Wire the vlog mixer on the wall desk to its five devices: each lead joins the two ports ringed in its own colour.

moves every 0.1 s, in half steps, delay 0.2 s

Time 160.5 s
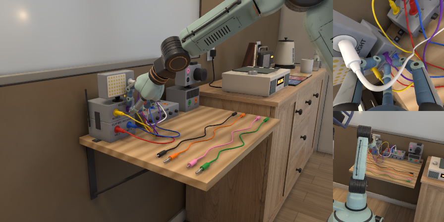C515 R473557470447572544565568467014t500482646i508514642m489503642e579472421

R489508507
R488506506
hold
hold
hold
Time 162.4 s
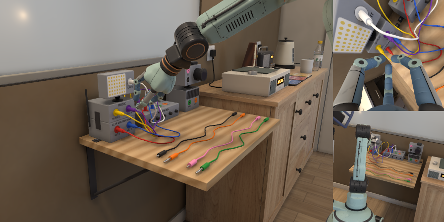C515 R480548454443572540563569464015t500484646i514508646m487508646e593465416

R606488552489542501500
R604500565493548499500
R601508573494552498500
R598514576494552498500
R596522582497556498500
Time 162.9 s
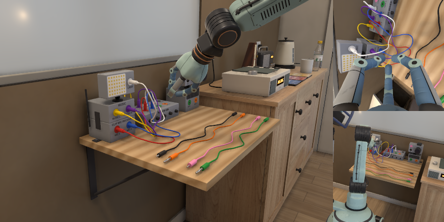C515 R506541459454574550542567439018t500483647i514508647m485509646e613460412

R590524583498556496500
R590530587498558496500
R586534589499558494500
R581538591502560494500
R580542592502562494500
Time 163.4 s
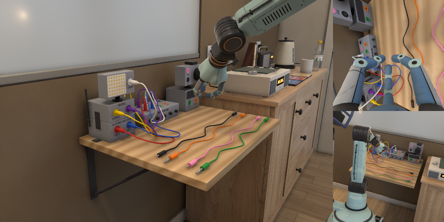C515 R533547481483576563508564424018t500483647i514508647m485509646e613460410

R577546593504560495500
R573548592506558495500
R564548585505550494500
R556548578505542494500
R543544566503530492500
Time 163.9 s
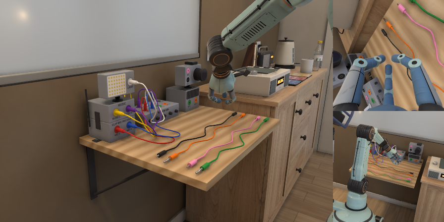C515 R556559507525575562467567433018t500483647i514508647m485509646e597465419

R529540550502518494500
R516530532501510496500
R508520519
R504512511500502497500
R504506505
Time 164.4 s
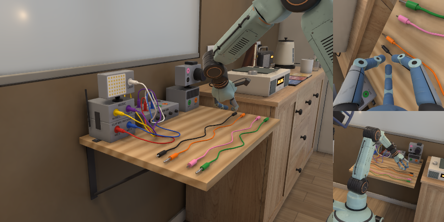C515 R565569521540572556457569442018t500483647i514508647m485509646e586473433

hold
hold
hold
R505508509
R513516520500500503500
R516522528
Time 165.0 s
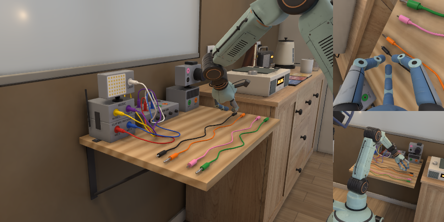C515 R566570522541572556458570442018t500483647i514508647m485509646e585474435

R519524527500500503500
R516526522
R511526516498502499500
R504522508
R500518503498500499500
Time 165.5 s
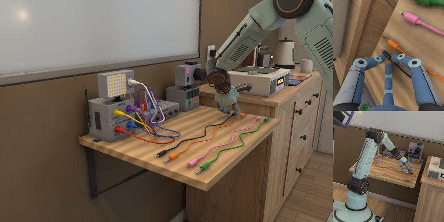C515 R570576528540573556456569442018t500483647i514508647m485509646e585477439

hold
Ri501503501
Ri501504501m500504502
Ri501505501
Ri492498499m507499500
Ri487495493m513495493
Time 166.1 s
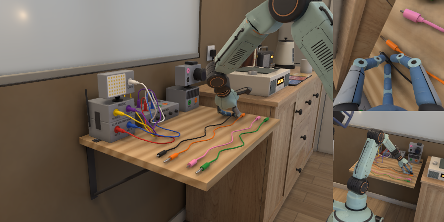C515 R570579529541573555457568441015t500483647i514505646m485506645e583478441

hold
Ri493498496m507499496
Ri494500497m506501498
Rm506502498
Rt500499500
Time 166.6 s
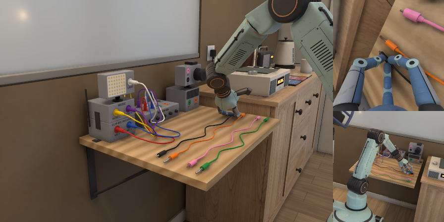C515 R570580529541573555457568441007t500483647i509502643m491502643e583479442

hold
hold
hold
R500492497t500501500
R500480497
